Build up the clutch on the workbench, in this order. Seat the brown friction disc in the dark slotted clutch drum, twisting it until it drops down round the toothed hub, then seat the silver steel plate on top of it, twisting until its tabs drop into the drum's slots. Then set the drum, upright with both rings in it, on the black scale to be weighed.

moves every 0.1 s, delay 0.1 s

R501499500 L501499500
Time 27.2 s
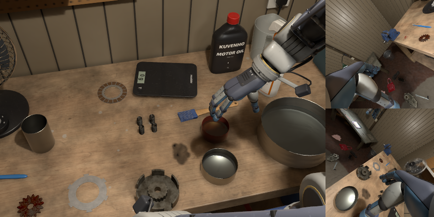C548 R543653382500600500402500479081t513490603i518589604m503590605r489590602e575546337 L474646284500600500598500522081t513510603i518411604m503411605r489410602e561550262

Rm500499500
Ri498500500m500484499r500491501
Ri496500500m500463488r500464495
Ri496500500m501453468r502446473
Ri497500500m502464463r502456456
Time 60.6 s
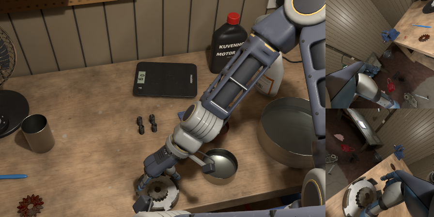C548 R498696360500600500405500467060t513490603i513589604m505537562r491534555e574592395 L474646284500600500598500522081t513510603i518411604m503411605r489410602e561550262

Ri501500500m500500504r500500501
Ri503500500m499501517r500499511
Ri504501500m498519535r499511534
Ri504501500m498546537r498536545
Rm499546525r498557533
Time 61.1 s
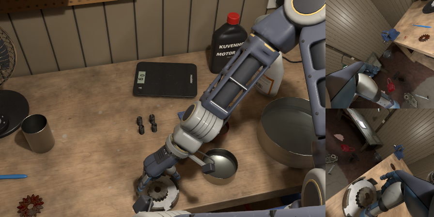C548 R498696360500600500405500468064t513490603i516589604m504544589r491535579e574592395 L474646284500600500598500522081t513510603i518411604m503411605r489410602e561550262

Rm500535508r499543514
Rm500517500r500525500
Rr500509499
Rr500505499
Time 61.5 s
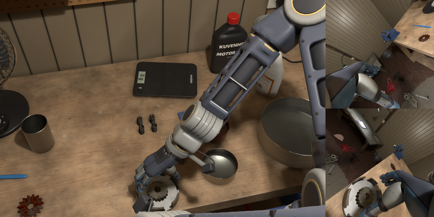C548 R498696360500600500405500468081t513490603i518589604m503588605r489587603e574592395 L474646284500600500598500522081t513510603i518411604m503411605r489410602e561550262

hold
Rt500505501i500496501m500496500r500497500
R501501500t500509501i500492501m500488500r500489500
R501504500i500492501m500489500
R501508501t500506500i500494500m500495500r500496500
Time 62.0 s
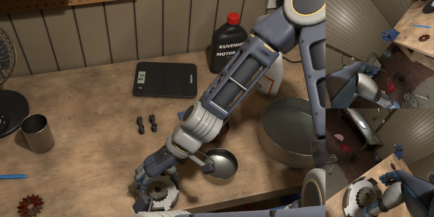C548 R498697360500600500405500468074t513496604i518583605m503582605r489583602e574592396 L474646284500600500598500522081t513510603i518411604m503411605r489410602e561550262

R500511501t500503500i500498500r500498500
R500513500t500509501i500495501m500498500
R501515500t500501500i500499500m500499500
R502515500i500499500
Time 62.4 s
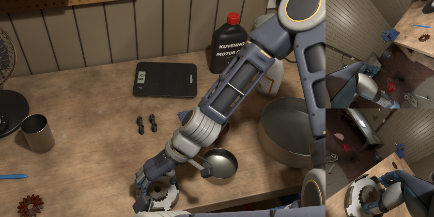C548 R498702361500600500405500468063t513503605i517578606m503579605r489579602e574598398 L474646284500600500598500522081t513510603i518411604m503411605r489410602e561550262

R501514500
R501512500
R501509499e500514504
R501504499e502509503
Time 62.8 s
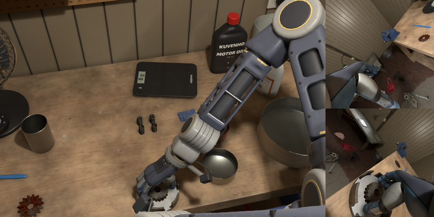C548 R498708361500600500405500468065t513501604i517578605m503578605r489579602e573606401 L474646284500600500598500522081t513510603i518411604m503411605r489410602e561550262

hold
hold
hold
Rt500506500i500496500m500495500r500495500
hold
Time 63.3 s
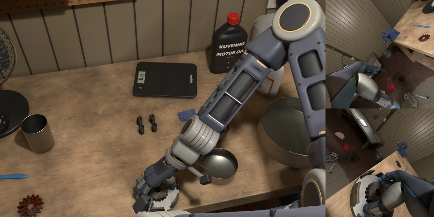C548 R498709361500600500405500468065t513501604i517578605m503578605r489579602e574608402 L474646284500600500598500522081t513510603i518411604m503411605r489410602e561550262

Ri500496500m500495500
Rt500505500i500496500m500495500r500495500
Rt500505500i500495500m500495500r500495500
Rt500505500m500495500r500495500
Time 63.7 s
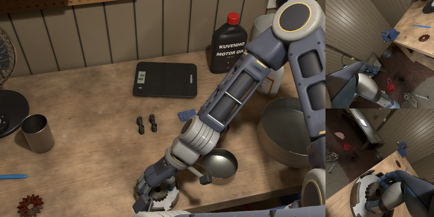C548 R498709361500600500405500468052t513508604i517572605m503572605r489572602e574608402 L474646284500600500598500522081t513510603i518411604m503411605r489410602e561550262

Rt500499500i500495500m500498500r500495500
Rt500503500i500498500m500499500r500495500
Rt501520497i500490499m500495499
Rt503535491i500482497m500490498
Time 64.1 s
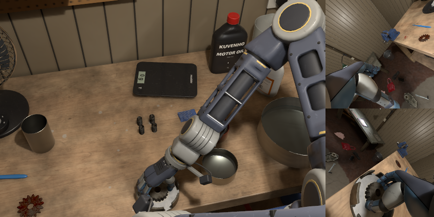C548 R498709361500600500405500468049t513509604i517570605m503570605r489566602e574608402 L474646284500600500598500522081t513510603i518411604m503411605r489410602e561550262

Rt504541486i500477495m500487497r500494499
Rt505539487r500493499
R501499500t505539486i498475495m500485497
Rr501493499
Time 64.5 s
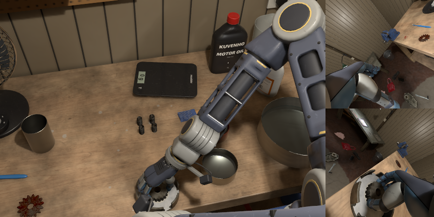C548 R498709361500600500405500467044t512512604i519568605m503569605r489565602e574608402 L474646284500600500598500522081t513510603i518411604m503411605r489410602e561550262

hold
R501498500
R501494500501501500500
R501489500
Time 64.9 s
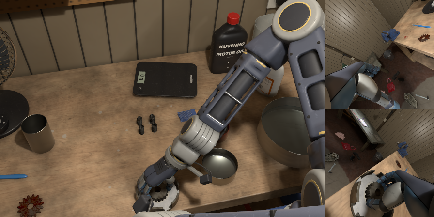C548 R498709361500600500405500467044t513512604i517568606m503568605r489564602e574608402 L474646284500600500598500522081t513510603i518411604m503411605r489410602e561550262

R501481500
R501472504500502500500
R502460513500506500500
R503457525500510500500
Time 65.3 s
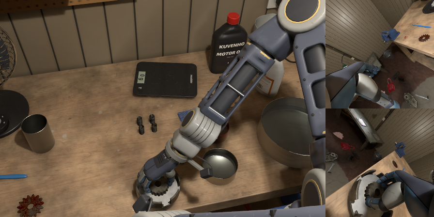C548 R498700362500600500405500470044t515512605i517568606m502568605r489564602e574599399 L474646284500600500598500522081t513510603i518411604m503411605r489410602e561550262

R504467538500511500500t501540485i500475494r501494499
R505480548500511500500
R505490553500512500500
R505495554500512500500
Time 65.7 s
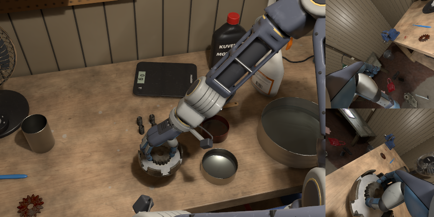C548 R499689380501600500401501486043t515512605i518568606m502568605r489563602e577581389 L474646284500600500598500522081t513510603i518411604m503411605r489410602e561550262

R505497554500512500500t500540485i499476494m502487497
R506497554501512500500e492498497
R506497554501512500500e489500499
R505497554501512500500e486501500
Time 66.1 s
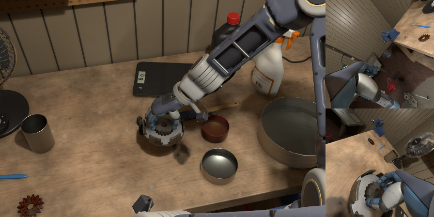C548 R501689404501600500400501504044t514512605i518568605m503568605r489563602e576579387 L474646284500600500598500522081t513510603i518411604m503411605r489410602e561550262

R505497554501512500500e484503501
R506497554500512500500e483506502
R506496554500512500500e482508503
R506496554501511500500t500540485e481511505
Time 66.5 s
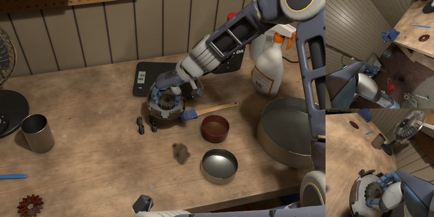C548 R503689428501600499403501522044t514512605i518568605m503568605r489563602e569581388 L474646284500600500598500522081t513510603i518411604m503411605r489410602e561550262

R505496553501511500500e481514506
R506498553501512500500e481518508
R506501553501512500500e482522510
R505508551501512500500e482529513
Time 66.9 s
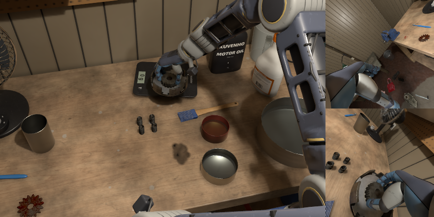C548 R506690451501600499408501539044t513512605i518568605m503568605r489564603e561587391 L474646284500600500598500522081t513510603i518411604m503411605r489410602e561551262

R504518544501511500500e486536516
R504523533501509501500e490535514
R503520520e495527510
R502514509
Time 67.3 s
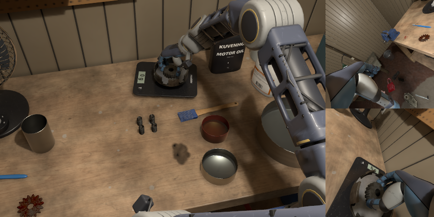C548 R507699468500600499414501552044t512512604i518568605m503568605r489564603e555602397 L474646284500600500598500522081t513510603i518411604m503411605r489410602e561550262

R502509503
R502505501
R501503500
R501501499
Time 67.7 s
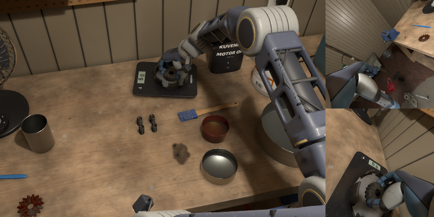C548 R507704470500600500414500552044t512512604i518568605m504568605r489564603e554608399 L474646284500600500598500522081t513510603i518411604m503411605r489410602e561550262

hold
hold
hold
R501496499
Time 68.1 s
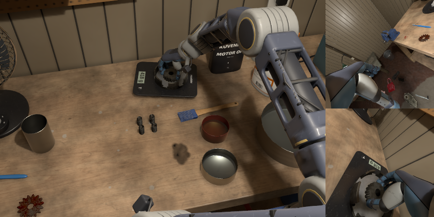C548 R507704470500600500414500552044t512512604i518568605m504568605r489564603e555608399 L474646284500600500598500522081t513510603i518411604m503411605r489410602e561550262

hold
R501497500
hold
R501496499t503540485r501493498
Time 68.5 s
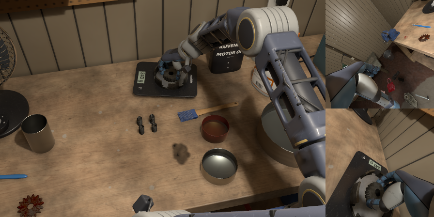C548 R507704470500600500414500552044t512512604i518568605m504568605r489564603e554608399 L474646284500600500598500522081t513510603i518411604m503411605r489410602e561550262

hold
hold
hold
R502499500t502533490i499481496m500489497r501495499
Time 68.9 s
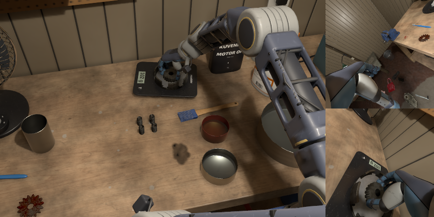C548 R507704470500600500414500552044t512512604i518568605m504568605r489564602e555608399 L474646284500600500598500522081t513510603i518411604m503411605r489410602e561550262

Rt501513498i499493499m500496499r500498500
Rt500499500i500501500m500501500r500501500
Rt500497500i500503500m500503500r500503500
Rt499496499i500504500m500505500r500505500
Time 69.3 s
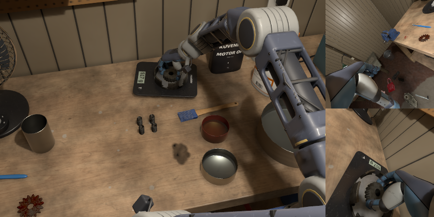C548 R507704470500600500414500552047t513510605i518569605m503569605r489565602e555608399 L474646284500600500598500522081t513510603i518411604m503411605r489410602e561550262

Rt500488499i500511500m500511500r500512500
R501499499m500509500r500509500
Rt500495500i500503500m500502500
R501498499t500502501i500497500m500497500
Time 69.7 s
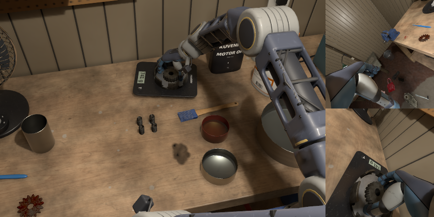C548 R507704470500600500414500552068t512499604i518580606m503579605r489576602e555608399 L474646284500600500598500522081t513510603i518411604m503411605r489410602e561550262

R501492499
R501484500t500496501i500505500m500505500r500507500
R502470499t500488499i499511500m500514500r500514500
R503458497
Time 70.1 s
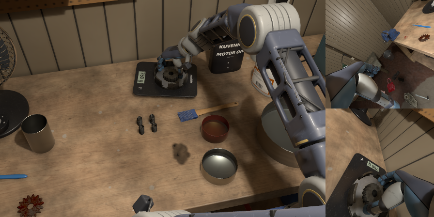C548 R507700470500600500414500552069t512498605i518580606m503579606r489580603e554606398 L474646284500600500598500522081t513510603i518411604m503411605r489410602e561550262

R505453491i500507498
R508455483i500503499
R513461474
R516469469i500501500
